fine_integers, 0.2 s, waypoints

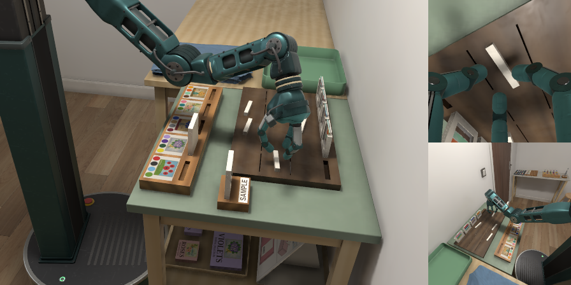R 577 -278 66, -3 0 -100, -41 91 2, 34, tips 0 -25 153, 22 13 152, -22 13 152. Base. Camera 376 -1119 649, 4 83 -56, 100 -2 3
57735,-27789,6585,6470,-30484,-160,3389,0,-2550,15271,2178,1257,15232,-2173,1254,15206,0,0,0

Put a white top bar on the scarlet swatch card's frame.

57654,-27700,4515,6624,-30444,-168,3437,0,-2569,15276,2215,1259,15243,-2178,1311,15217,-5,0,4
